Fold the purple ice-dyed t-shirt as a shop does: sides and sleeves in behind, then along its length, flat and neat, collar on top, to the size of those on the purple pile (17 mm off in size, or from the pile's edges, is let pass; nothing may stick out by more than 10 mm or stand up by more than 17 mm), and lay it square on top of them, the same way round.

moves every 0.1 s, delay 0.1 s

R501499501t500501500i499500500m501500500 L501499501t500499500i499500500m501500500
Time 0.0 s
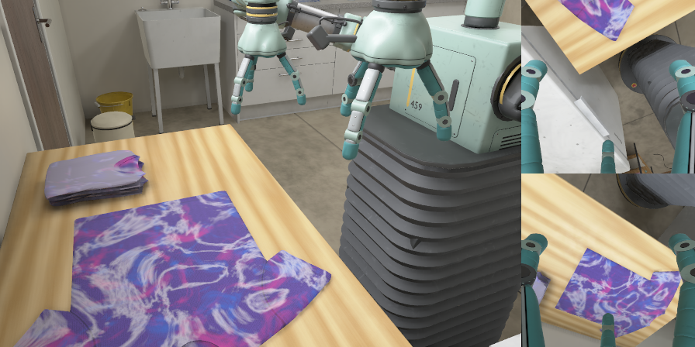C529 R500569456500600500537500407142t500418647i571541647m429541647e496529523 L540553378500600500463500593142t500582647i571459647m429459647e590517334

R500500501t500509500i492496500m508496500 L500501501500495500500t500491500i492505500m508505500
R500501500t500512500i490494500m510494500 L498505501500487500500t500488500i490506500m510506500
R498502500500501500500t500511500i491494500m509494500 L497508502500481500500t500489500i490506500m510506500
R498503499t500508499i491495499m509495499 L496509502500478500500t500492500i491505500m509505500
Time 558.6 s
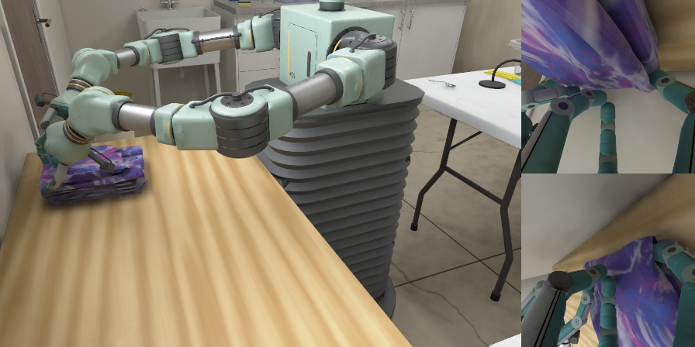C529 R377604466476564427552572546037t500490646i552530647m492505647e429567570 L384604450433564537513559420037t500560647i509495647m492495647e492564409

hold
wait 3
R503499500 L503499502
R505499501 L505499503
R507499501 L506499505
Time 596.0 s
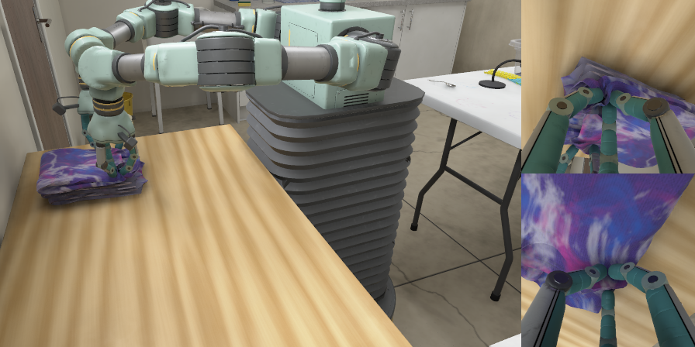C529 R400611485504599485472515595021t500490646i509504646m469518650e430543555 L417610454488599510468506405008t500510646i513492649m490496647e486540417

Rm508496500
Rm510494499
Rm511494498
Rm510494498
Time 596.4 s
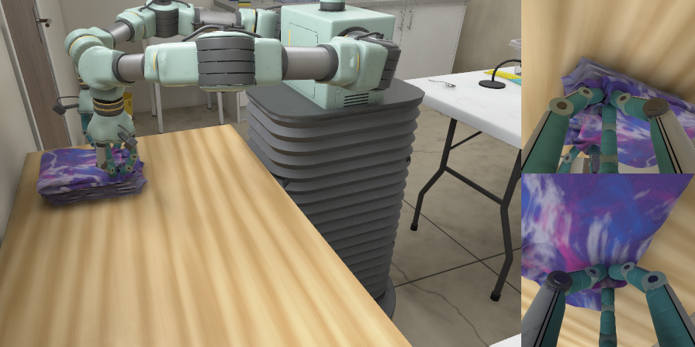C529 R400611485504599486472515595016t500490646i509504646m476513651e430543555 L417610454488599510468506405008t500510646i513493649m490496647e486540417

Rm510495498
Rm510495498
Rm510495498
Rm508496498
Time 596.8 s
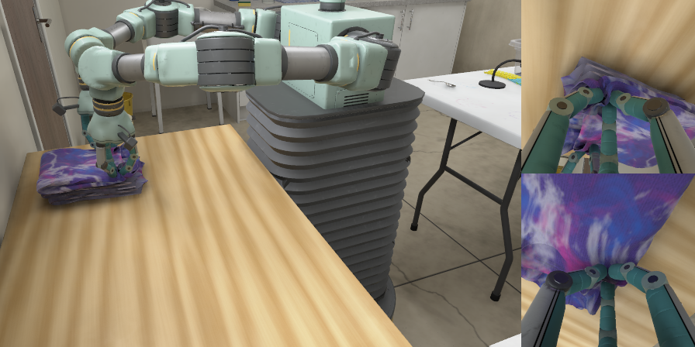C529 R400611485504599485472515595008t500490646i509504646m486508649e430544555 L417610454488599510468506405008t500510646i513493649m490496647e486540417

hold
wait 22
R501498500 L501498500
R501496500 L501496501
R502494501 L501495501
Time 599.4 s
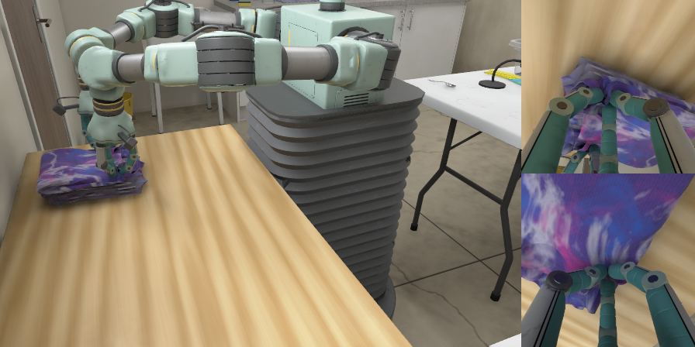C529 R400611485504599485472515595006t500490646i509504646m489506649e430543555 L417610454488599510468506405007t500510646i513493649m490496647e486540417

R502493501 L502494501
R502492501 L502493501
R502492501 L502492501
R502493501 L502493501
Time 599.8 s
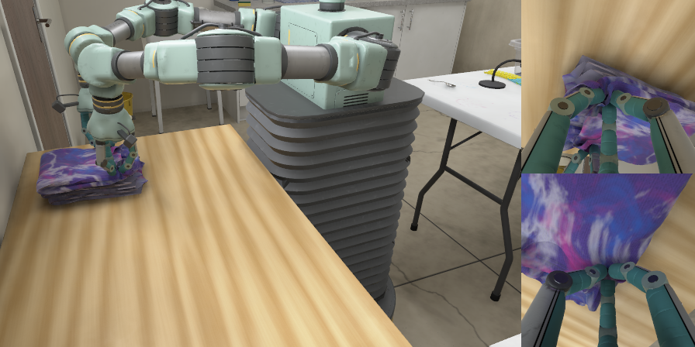C529 R400610485504599485472515595005t500490646i509504646m490505648e431542556 L417609454488599510468506405007t500510647i512494649m490496647e487539417

R502494501 L502493500
R502495501 L502495500
hold
hold
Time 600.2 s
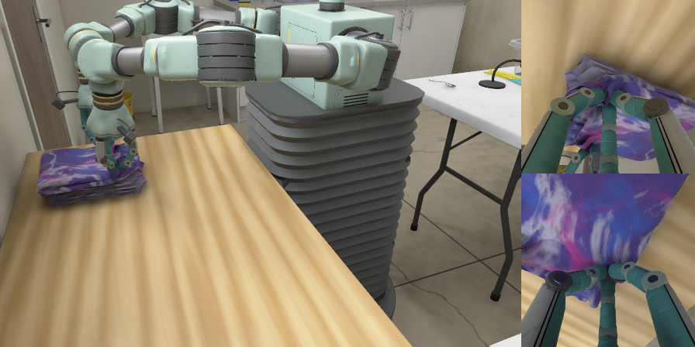C529 R400608485504599485472515595005t500490646i509504646m490505648e431541556 L417607454488599510468506405007t500510647i511494649m490496647e487538417

hold
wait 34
L501499500501500498500
L500500500501501495500
L500502500501501492500
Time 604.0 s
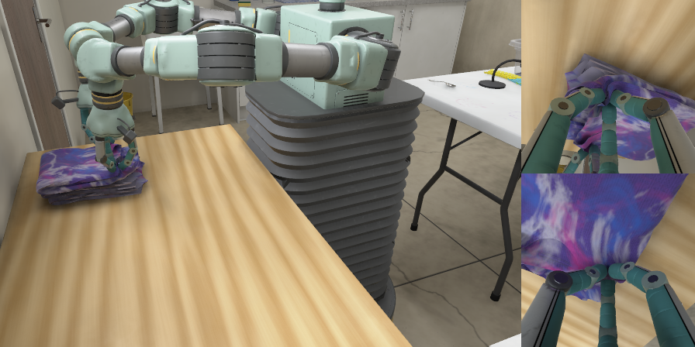C529 R400607485504599485472515595005t500490646i509504646m490505648e431541556 L417607454489599511469507405007t500510647i511494649m490496647e487538417

L500503501501501491500
L500503501501500490500
L499503501501500490500
L499503500501501490500
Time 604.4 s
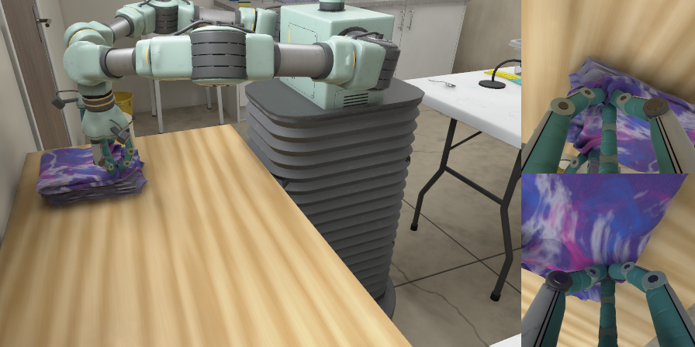C529 R400607485504599485472515595005t500490646i509504646m490505648e431541556 L417608454501599512469512406007t500510647i511494649m490496647e483539422

L500503500501501491500
L500502500501501491500
L501502500501500493500
hold
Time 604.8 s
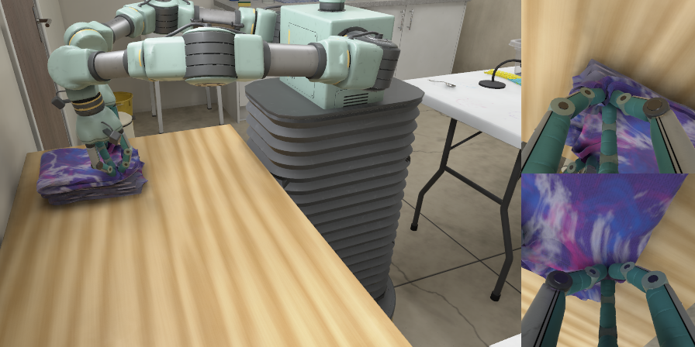C529 R400607485504599485472515595005t500490646i509504646m490505648e431541556 L416610454512598513469517406007t500510647i511494649m490496647e479541430

hold
L502500501500500499500
hold
hold
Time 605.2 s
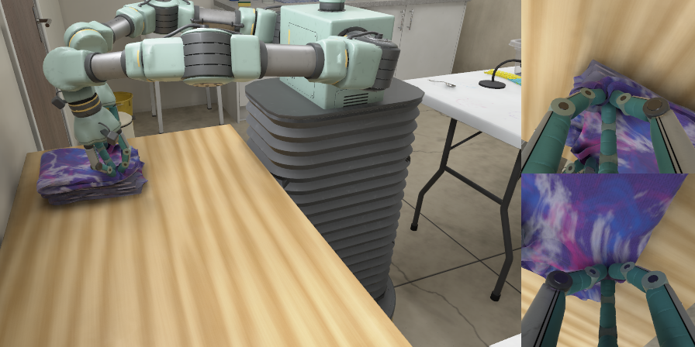C529 R400607485504599485472515595005t500490646i509504646m490505648e431541556 L416610454515598514470518406006t500510647i511494648m491496647e477542433

L502499500
L502499500
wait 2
Li506496500
hold
Li506496499
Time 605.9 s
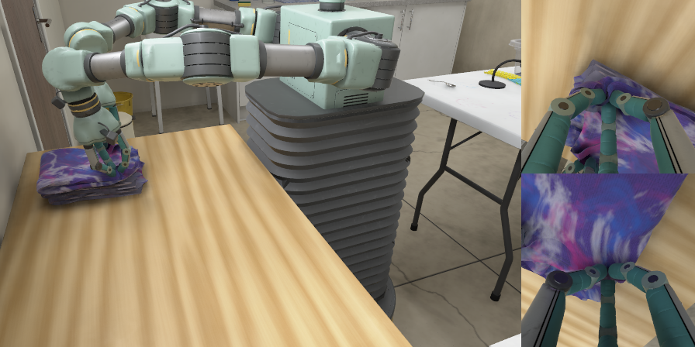C529 R400607485504599485472515595005t500490646i509504646m490505648e431541556 L416610454515598514470518406006t500510647i511494648m491495647e477542433

Li506496499
Li506497499
Li506497499
Li507496499
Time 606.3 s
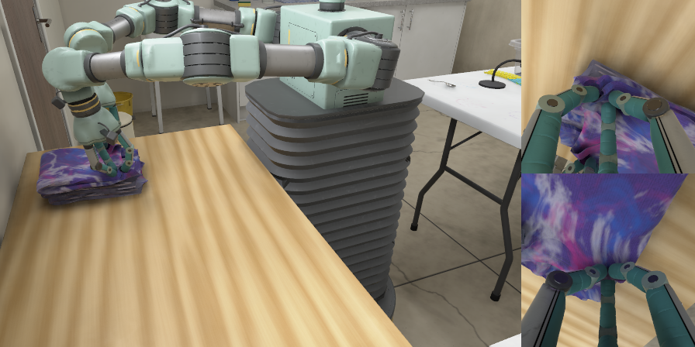C529 R400607485504599485472515595005t500490646i509504646m490505648e431541556 L416610454515598514470518406012t500510646i519489647m491495647e477542433

Li508495500
Li507496500
hold
hold
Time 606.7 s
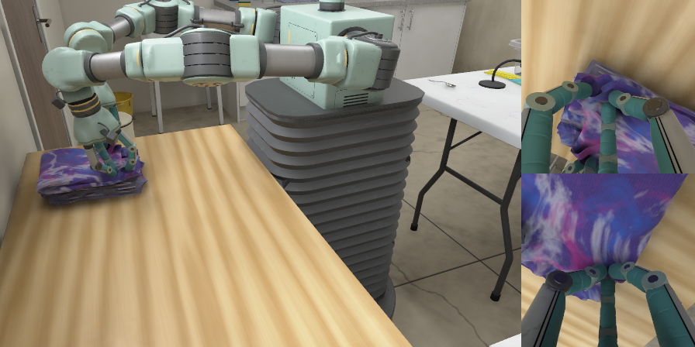C529 R400607485504599485472515595005t500490646i509504646m490505648e431541556 L416610454515598514470518406018t500510646i527484647m491495647e477542433

hold
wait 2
L503500500
hold
hold
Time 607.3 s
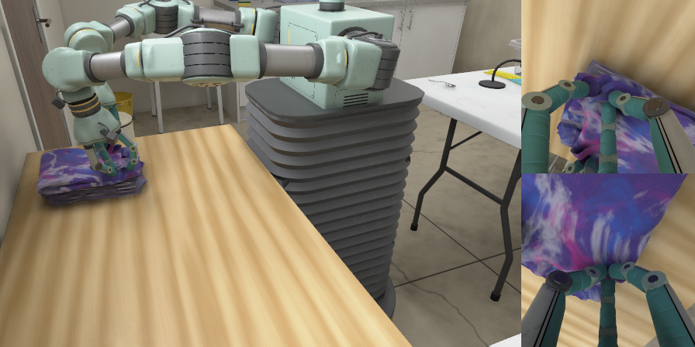C529 R400607485504599485472515595005t500490646i509504646m490505648e431541556 L416610454515598514470518406019t500510646i529483647m491495647e477542433

hold
Li510494500
Li511494500
Li511494500
Li507496500
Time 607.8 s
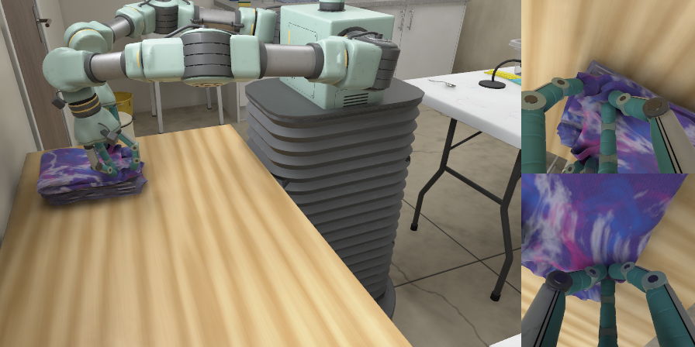C529 R400607485504599485472515595005t500490646i509504646m490505648e431541556 L416610454515598514470518406025t500510646i537479647m491495647e477542433

hold
hold
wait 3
Li489506500
hold
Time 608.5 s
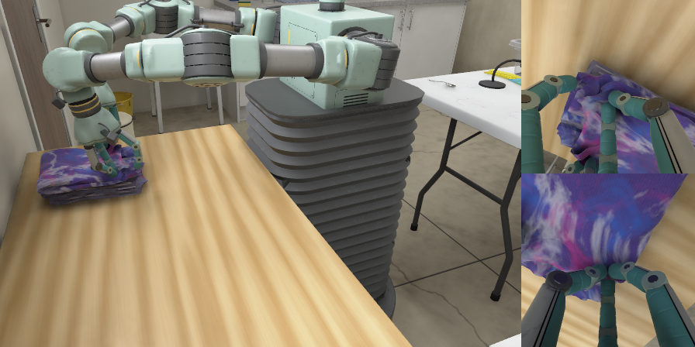C529 R400607485504599485472515595005t500490646i509504646m490505648e431541556 L416610454515598514470518406029t500509646i542476647m491495647e477542433

Li489506500
Li493504500
hold
Li497502500
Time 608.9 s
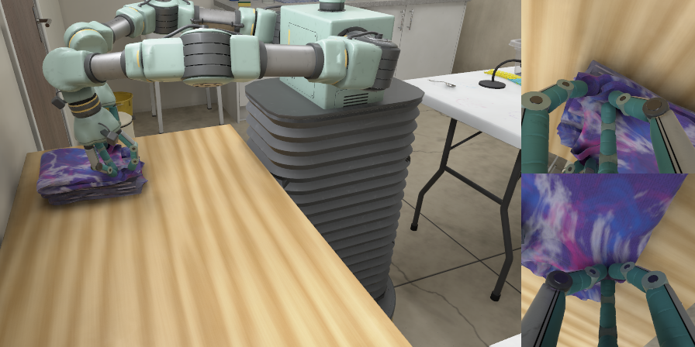C529 R400607485504599485472515595005t500490646i509504646m490505648e431541556 L416610454515598514470518406020t500509646i530483647m491495647e477542433

hold
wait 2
L503500500499500505500
L504500500498500509500
L504499500498499512500
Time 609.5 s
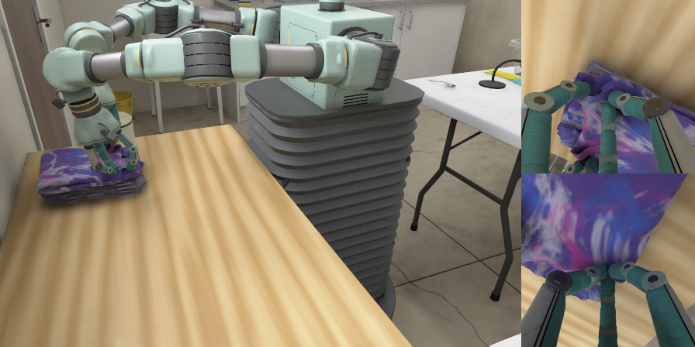C529 R400607485504599485472515595005t500490646i509504646m490505648e431541556 L416610454514598514470517406018t500509646i528484647m491495647e477542432

L504499500498499512500
L503499501498499512500
L503500501497499513500
L503500501498499513500
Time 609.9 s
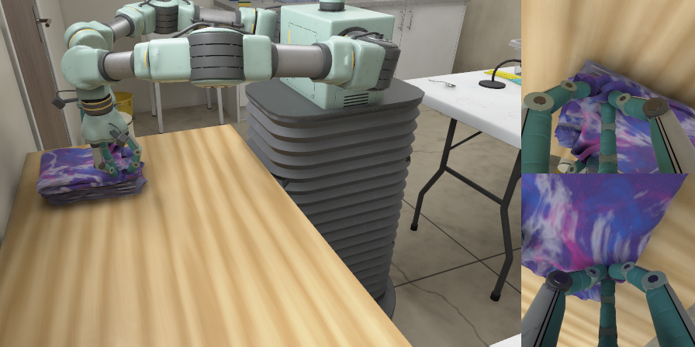C529 R400607485504599485472515595005t500490646i509504646m490505648e431541556 L417610454500599511468510406018t500509646i528484647m491495647e483540423

L504500500498499513500
L504500500498500512500
L503500501498500511500
L502500501498500508500
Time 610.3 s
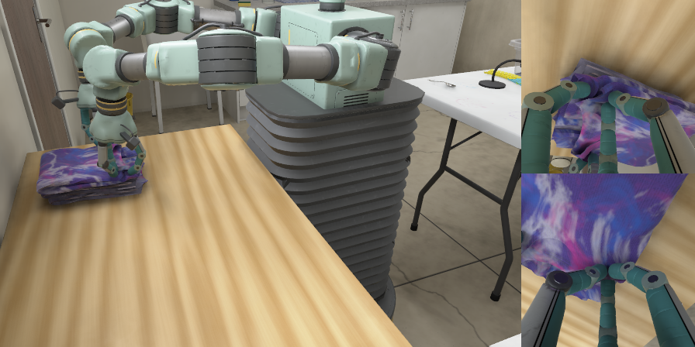C529 R400607485504599485472515595005t500490646i509504646m490505648e431541556 L417610454484598508468502405018t500509646i528484647m491495647e488539416

hold
hold
hold
Li510494500
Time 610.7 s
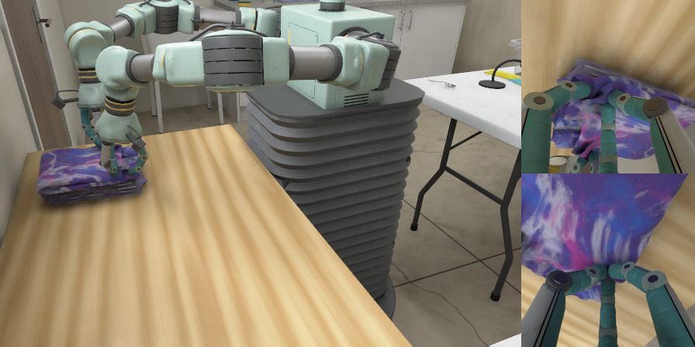C529 R400607485504599485472515595005t500490646i509504646m490505648e431541556 L418610454477597506468499405018t500509646i528484647m491495647e490539414

Li511494500
Li511494500
Li511494501
Li509495501
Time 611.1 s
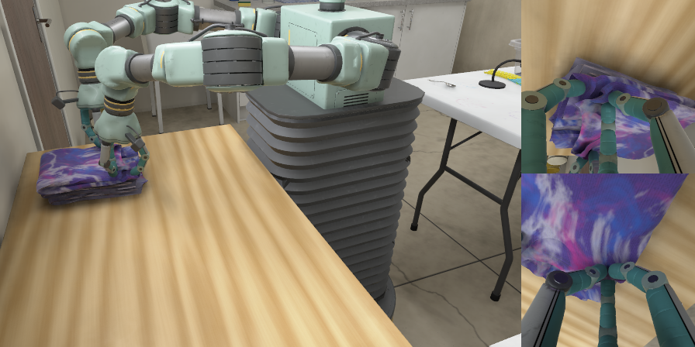C529 R400608485504599485472515595005t500490646i509504646m490505648e431541556 L417610454477597506469498405023t500509646i534480646m491495647e490539414

hold
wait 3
L501500501501500496500
L500500501502500492500
L499500501502500489500
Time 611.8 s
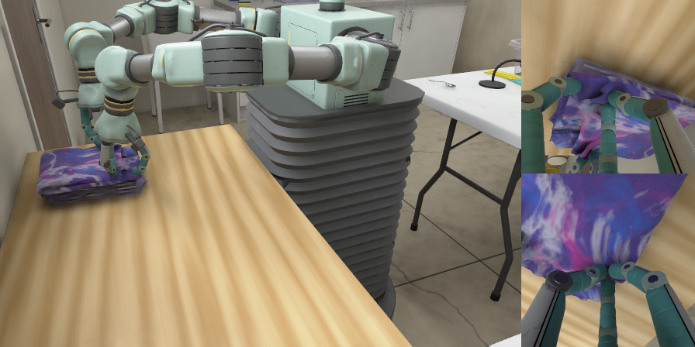C529 R400607485504599485472515595005t500490646i509504646m490505648e431541556 L417610454478597506469499405026t500509646i538478646m491495647e489539414

L499499500502500489500
L500498500502501489500
L500498500502501489500
L500498500502501488500
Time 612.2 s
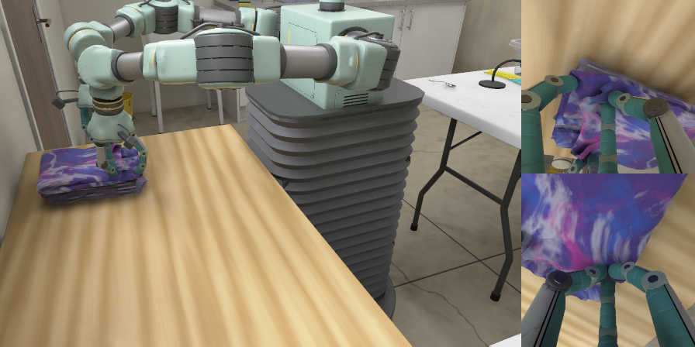C529 R400607485504599485472515595005t500490646i509504646m490505648e431541556 L417610454491599509469506405029t500509646i542476647m491495647e486540419

L500499501502500489500
L500499501
L501499501501500497500
hold
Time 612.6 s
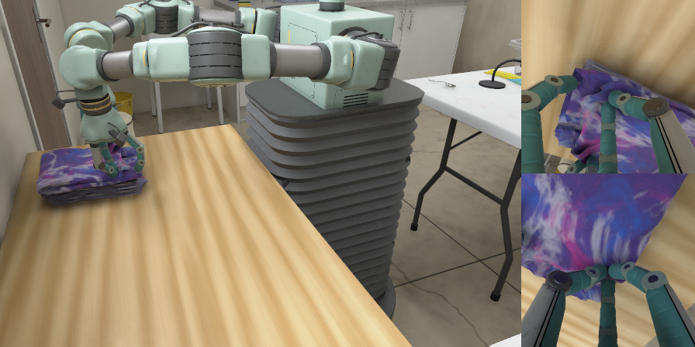C529 R400608485504599485472515595005t500490646i509504646m490505648e431541556 L417610454504599512469512406029t500510646i542476647m491495647e481540425

hold
hold
Li491505500
Li493504502
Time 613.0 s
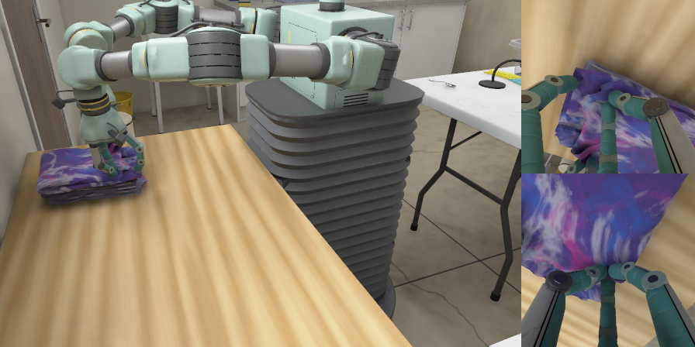C529 R400607485504599485472515595005t500490646i509504646m490505648e431541556 L417610454505599512469513406029t500510646i542476647m491495647e481540426

Li494503503
Li494503502
Li494504502
Li492505501
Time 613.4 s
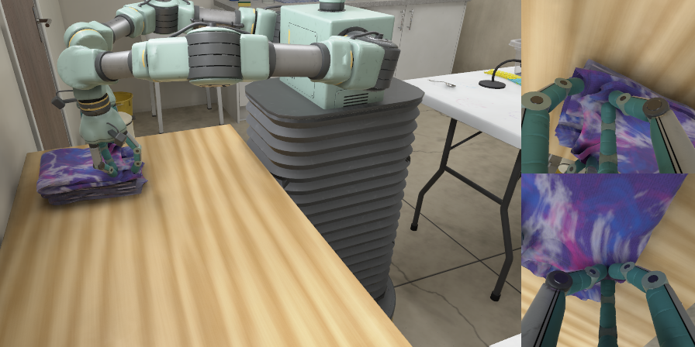C529 R400607485504599485472515595005t500490646i509504646m490505648e431541556 L417610454504599512469513406023t500510646i533480649m491495647e481540426

Li492505500
Li490505499
Li490506499
Li490506499
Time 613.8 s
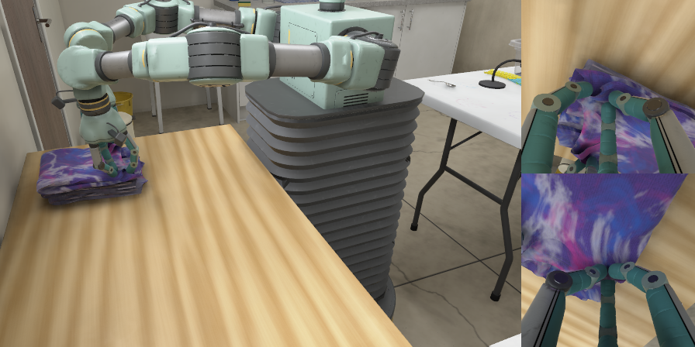C529 R400607485504599485472515595005t500490646i509504646m490505648e431541556 L417610454504599512469513406015t500510646i524486650m491495647e481540426

Li490506498
Li490506497
Li490506497
Li490505497
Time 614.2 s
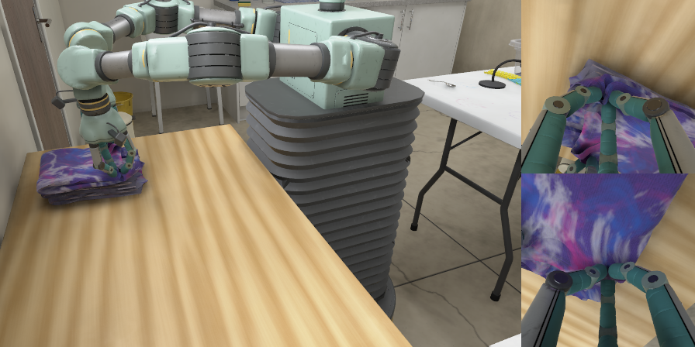C529 R400607485504599485472515595005t500490646i509504646m490505648e431541556 L417610454504599512469513406008t500510647i514492648m491496647e481540426

hold
hold
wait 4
L502497501
L502495501
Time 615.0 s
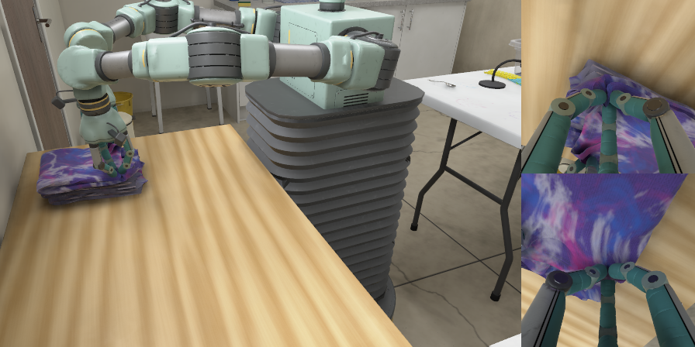C529 R400607485504599485472515595005t500490646i509504646m490505648e431541556 L417610454505599512469513406005t500510647i510495647m490496647e481540426

L502494501
L502493500i496502498
L502493500
L502493500
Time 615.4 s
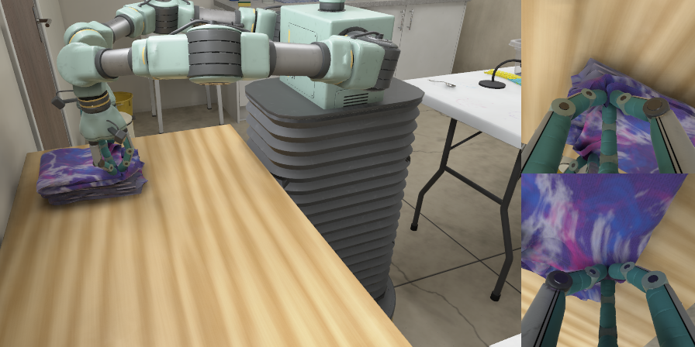C529 R400607485504599485472515595005t500490646i509504646m490505648e431541556 L417608454504599512469513406005t500510647i509495647m490496647e481539426

L502493501
L502493501
hold
hold
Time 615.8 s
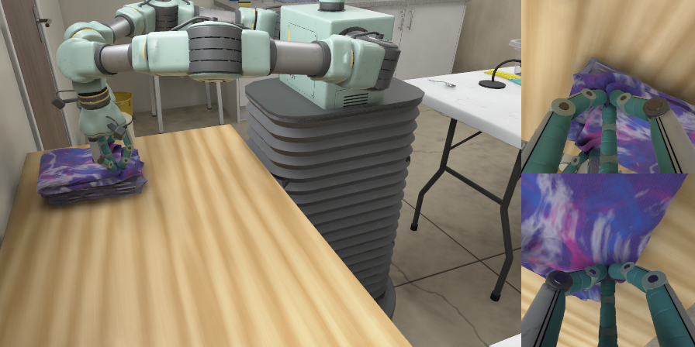C529 R400607485504599485472515595005t500490646i509504646m490505648e431541556 L417606454505599512469513406005t500510647i509495647m490496647e482538426

hold
hold
hold
Lt500496499i493504496m505501498
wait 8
Rt500504499i496499499m507496495
hold
hold
Rm507496495
hold
hold
hold
hold
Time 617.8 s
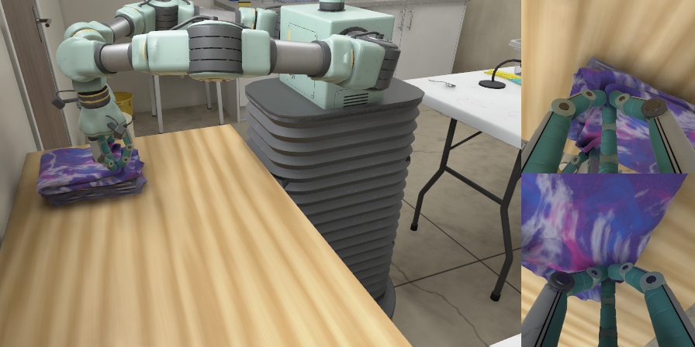C529 R400607485504599485472515595002t500492646i507503646m490506647e431541556 L417606454505599512469513406003t500509647i508495647m490496647e482538426

hold
R503498501 L503498501
R505498501 L504498501
R507497502 L505498501
R507497502 L506498501
R507496503 L506498502
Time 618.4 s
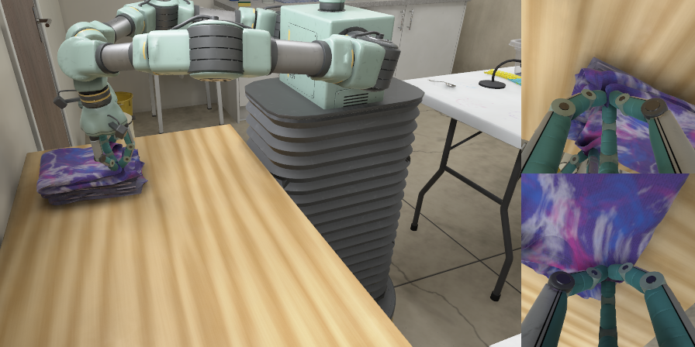C529 R402607485504599485471515595002t500492646i507503646m490506647e431541557 L418606454504599512469513406003t500509647i508495647m490496647e482538425

R506497503 L506498502
R507497503 L505498502
R506497502 L505498501
R507497502 L505498501
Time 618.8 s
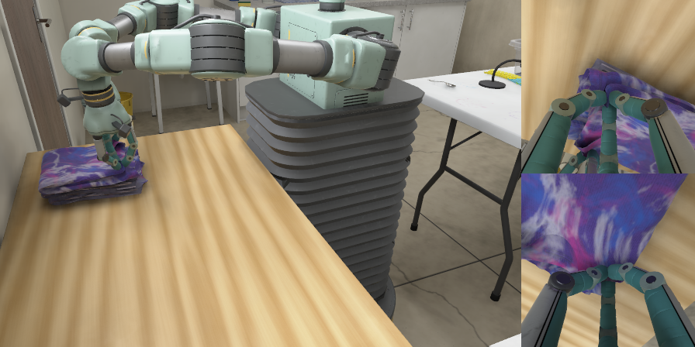C529 R403607486504599485472515595002t500492646i507503646m490506647e430540559 L419606455504599512469513406003t500509647i508495647m490496647e483537424

R507497502 L505498501
R507497502 L505498502
R506497502 L505498502
R504498502
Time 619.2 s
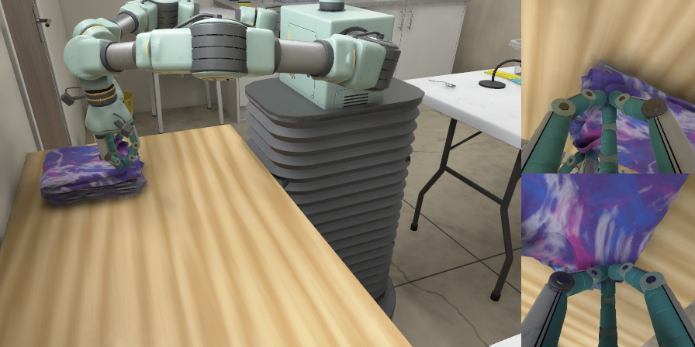C529 R405606486504599485472515595002t500492646i507503646m490506647e430539560 L421606455504599512469513406003t500509647i508495647m490496647e483537423

hold
hold
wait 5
R503498501 L503498501
R505498502 L504498501
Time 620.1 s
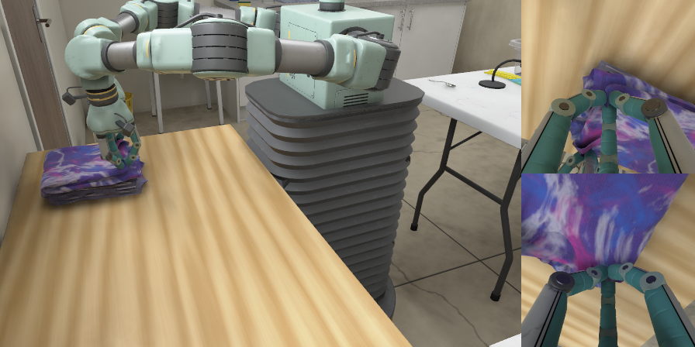C529 R406606487504599485472515595002t500492646i507503646m490506647e430539561 L421605455504599512469513406003t500509647i508495647m490496647e484537422

R507497502 L506498502
R507497503 L506498502
R508498503 L506498502
R508499503 L506499502
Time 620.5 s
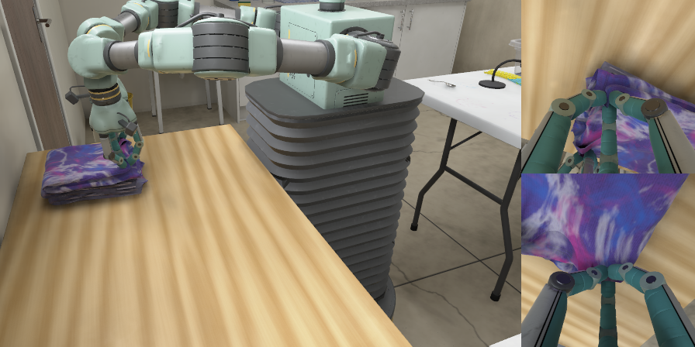C529 R408605487504599485472515595002t500492646i507503646m490506647e430539562 L423605456505599512469513406003t500509647i508495647m490496647e484536422

R508499503 L506499502
R507499502 L506500502
R507500503 L506500502
R507502502 L505501502
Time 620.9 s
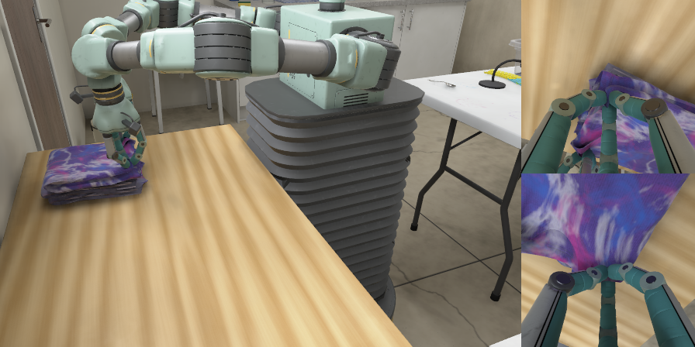C529 R410606488504599485471515595002t500492646i507503646m490506647e430538563 L424605457504599512469513406003t500509647i508495647m490496647e485536420

R506503502 L505502501
R505504502 L504503501
R505505502 L504504501
R504505502 L503504501
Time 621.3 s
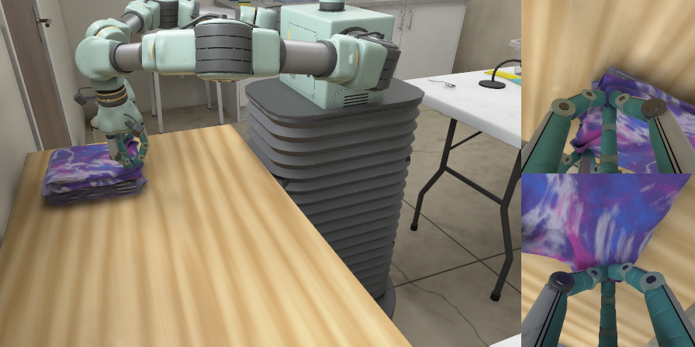C529 R412607489504599485472515595002t500492646i507503646m490506647e430539564 L425607457504599512469513406003t500509647i508495647m490496647e486536420

R504505501 L503503501
R503505501 L503503500
R503505501 L503503500
R503504501 L502503500
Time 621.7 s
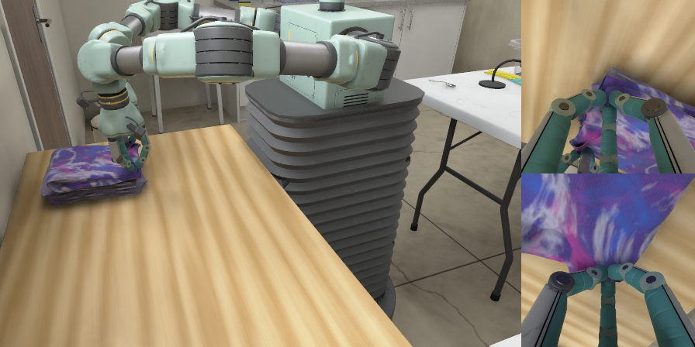C529 R412609489504599485472515595002t500492646i507503646m490506647e430540565 L426608457504599512469513406003t500509647i508495647m490496647e486537419

R502502501
L502500501
hold
hold
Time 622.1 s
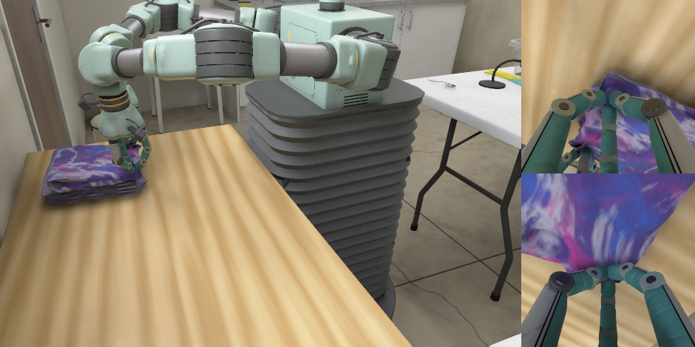C529 R413610489504599485471515595002t500492646i508503646m490506647e430541565 L426609457504599512469513406003t500509647i508495647m490496647e486538419

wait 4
L500498500
hold
hold
hold
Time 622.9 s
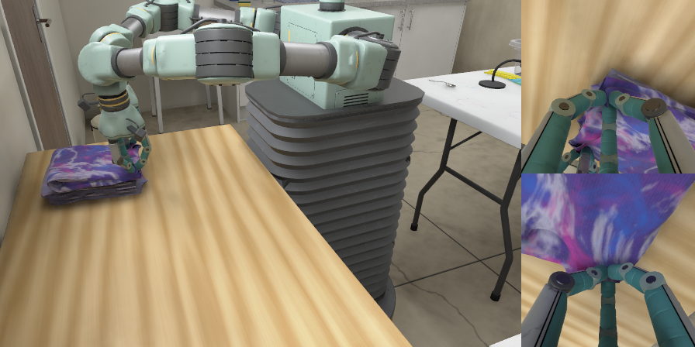C529 R413610489504599485472515595002t500492646i507503646m490506647e430541565 L426609457505599512469513406003t500509647i508495647m490496647e486538419

hold
Lt500501500i506497500m501499500
hold
Li506497500
Li506496499m501500499
Li506496499
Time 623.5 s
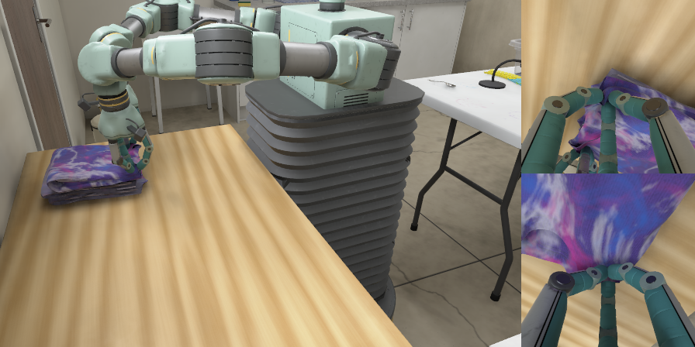C529 R413610489504599485472515595002t500492646i507503646m490506647e430541565 L426609457504599512469513406008t500510647i514492647m491495647e486538419

Li507496500
Li508495500
Li509495501
Li509495501
